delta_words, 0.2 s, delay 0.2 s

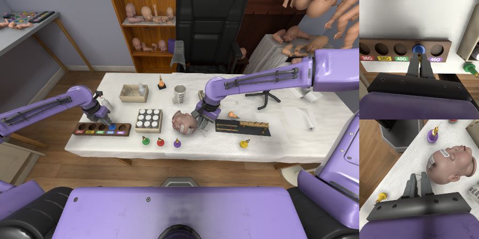R 105 506 284, -12 98 -15, -79 0 61, 14. L -398 565 337, 0 100 0, 98 0 -19, 10. Base. Head 0 58. Camera 652, 0 85 53, 100 0 0

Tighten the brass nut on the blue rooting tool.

R right 120 down 41 away 47 tipnear 10 ccw 19 tipleft 5 L left 2 down 4 cw 12 open 10 B500500500 E500499
